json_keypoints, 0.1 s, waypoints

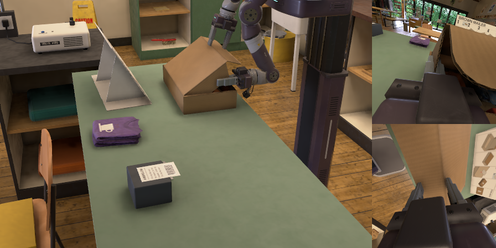R 355 -45 210, 30 1 -95, 95 2 30, 60. L 406 159 122, 100 7 -1, 7 -100 5, 7. Base. Camera 910 1769 815, -20 -86 -47, -97 23 -1
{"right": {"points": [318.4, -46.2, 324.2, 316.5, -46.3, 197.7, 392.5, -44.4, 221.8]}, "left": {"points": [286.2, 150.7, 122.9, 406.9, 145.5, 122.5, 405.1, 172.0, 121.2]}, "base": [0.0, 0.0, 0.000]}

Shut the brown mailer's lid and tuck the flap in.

{"right": {"points": [318.7, -46.8, 321.0, 317.4, -46.4, 194.6, 393.3, -44.9, 218.9]}, "left": {"points": [287.0, 149.5, 123.9, 407.6, 145.9, 123.0, 405.7, 171.0, 121.7]}, "base": [0.0, -0.4, 0.000]}
